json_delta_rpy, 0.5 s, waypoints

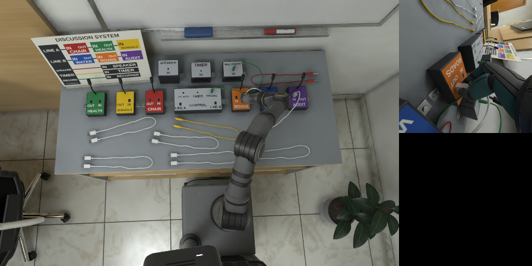R 570 -113 51, 53 1 -85, 0 100 1, 0, tips 10 31 103, 13 49 106, 6 37 53. Base. Camera 113 136 1280, 23 -2 -97, -4 -100 2

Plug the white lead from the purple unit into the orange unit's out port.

{"arm": {"position": {"x": -0.1, "y": 0.1, "z": -0.5}, "rotation": {"roll": -0.1, "pitch": 0.0, "yaw": 0.0}, "grip": 0.10, "thumb": {"thumb_x": 0.5, "thumb_y": -6.2, "thumb_z": 0.2}, "index": {"index_x": -0.7, "index_y": 6.4, "index_z": -0.1}, "middle": {"middle_x": -0.1, "middle_y": 0.0, "middle_z": 0.3}}, "base": {"forward": 0.0, "left": 0.2, "turn_left": 0.0}}
